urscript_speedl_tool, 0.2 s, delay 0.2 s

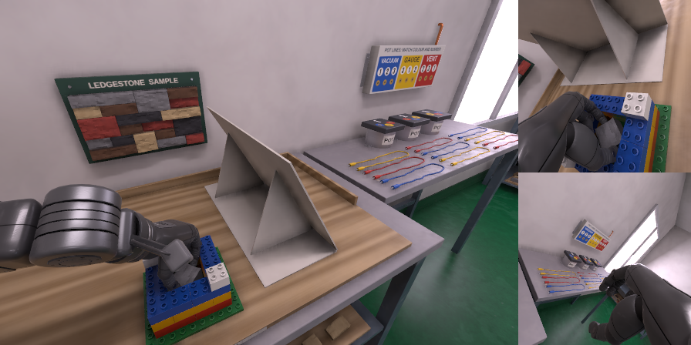R 385 64 260, 20 85 48, 33 -52 79, 50, tips 15 15 124, 24 80 126, 6 80 125, -10 40 66, -21 39 60. L -137 358 274, 0 100 0, -34 0 -94, 24, tips 15 -20 125, 15 -72 125, 6 -45 63, -10 -43 56, -22 -41 51. Base. Camera 425, 0 48 88, 100 1 0

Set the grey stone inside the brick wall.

speedl(in_tool([0.000, 0.000, 0.000, 0.00, 0.00, 0.00]), a=5) # right
rq_move(121) # right
set_thumb([0.000, 0.000, 0.000]) # right
set_index([0.000, 0.000, 0.000]) # right
set_middle([0.000, 0.000, 0.000]) # right
set_ring([0.000, 0.000, 0.000]) # right
set_little([0.000, 0.000, 0.000]) # right
speedl(in_tool([-0.003, 0.002, -0.009, 0.00, 0.00, 0.00]), a=5) # left
rq_move(180) # left
set_thumb([0.001, 0.012, 0.001]) # left
set_index([0.001, -0.009, 0.001]) # left
set_middle([0.000, 0.000, 0.000]) # left
set_ring([0.000, 0.000, 0.000]) # left
set_little([0.000, 0.000, 0.000]) # left
set_base([0.000, 0.000, 0.00])
